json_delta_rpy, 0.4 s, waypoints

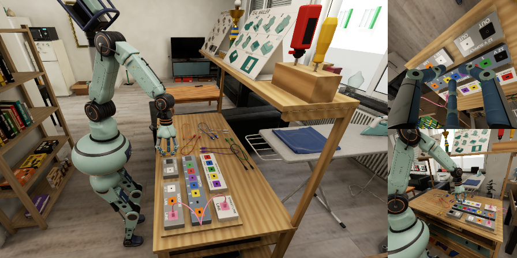R 347 -266 1026, -1 -15 -99, 91 42 -7, 29, tips 0 -23 146, 19 11 147, -20 12 146. Base. Camera 356 -1007 1580, 14 85 -50, 99 -16 0

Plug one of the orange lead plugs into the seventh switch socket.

{"arm": {"position": {"x": 19.2, "y": 77.7, "z": 5.8}, "rotation": {"roll": 2.5, "pitch": 7.1, "yaw": 24.4}, "thumb": {"thumb_x": 0.0, "thumb_y": -0.1, "thumb_z": 0.0}, "index": {"index_x": 0.3, "index_y": 0.2, "index_z": 0.1}, "middle": {"middle_x": 0.4, "middle_y": -0.3, "middle_z": 0.5}}, "base": {"forward": 0.0, "left": 0.1, "turn_left": 0.0}}
